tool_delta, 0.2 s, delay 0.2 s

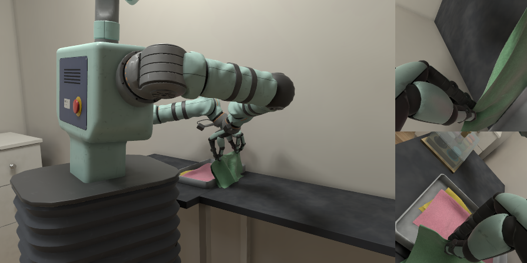R 62 327 1255, 0 100 -1, -73 0 68, 0, tips 12 31 105, 15 40 105, 6 39 106. L 144 326 1362, 20 95 23, -81 3 59, 0, tips 11 -34 105, 19 -40 105, 4 -42 105. Base. Camera 429, 0 18 98, 100 2 0

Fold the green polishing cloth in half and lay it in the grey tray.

R502535511500500500500t502521492i501489495m498494496 L500535512t503479491i497512494m500506497
